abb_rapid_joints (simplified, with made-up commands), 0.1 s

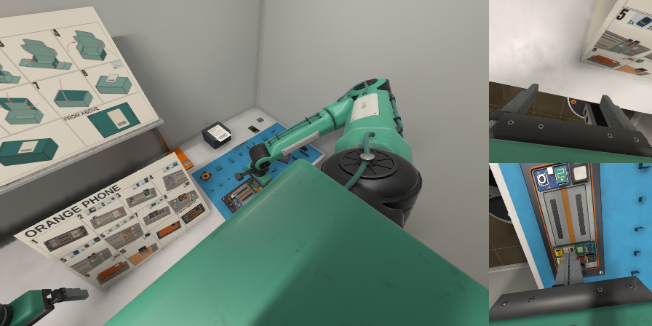R joints 66 74 -108 130 56 -65 -23, 340 -334 30, -1 0 -100, 100 -3 -1, 0. L joints 21 71 -35 137 69 -95 56, 366 333 154, 0 0 -100, 2 -100 0, 110. Torso joints 708. Base. Head -42 53. Camera 109 -50 688, 44 -40 -80, -67 -75 0
T_ROB_R: MoveAbsJ [65.8,73.6,-107.8,130.2,56.1,-65.0,-22.8], v10, fine, tool0;
T_ROB_R: g_MoveTo 0.3;
T_ROB_L: MoveAbsJ [21.0,71.0,-34.6,136.8,68.9,-94.5,55.9], v10, fine, tool0;
T_ROB_L: g_MoveTo 110.0;
Set_torso [707.8];
Set_base [0.0,0.0,0.0];
Set_head [-41.8,53.3];

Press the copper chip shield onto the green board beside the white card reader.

T_ROB_R: MoveAbsJ [65.7,73.7,-107.6,130.3,56.0,-64.9,-22.8], v10, fine, tool0;
T_ROB_R: g_MoveTo 0.0;
T_ROB_L: MoveAbsJ [20.9,71.1,-34.7,136.9,68.8,-94.4,55.9], v10, fine, tool0;
Set_torso [708.7];
